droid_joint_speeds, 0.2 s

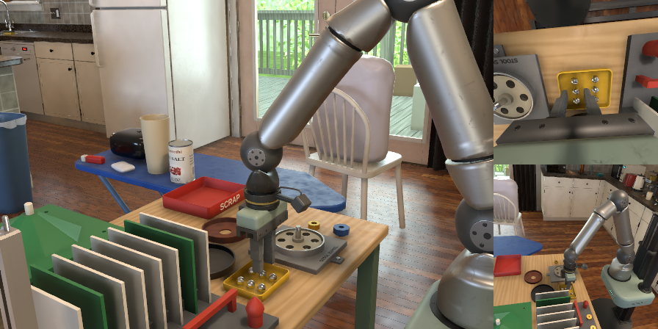R joints 1 18 14 127 -8 36 18, 422 76 42, 0 0 -100, -1 100 0, 31. Torso joints 365. Base. Camera -58 817 533, 54 -78 -32, -83 -56 -2

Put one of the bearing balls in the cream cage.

[-0.01, 0.04, -0.01, 0.03, -0.02, -0.06, 0.01, 0.78, 0.000, 0.000, 0.000, 0.00]
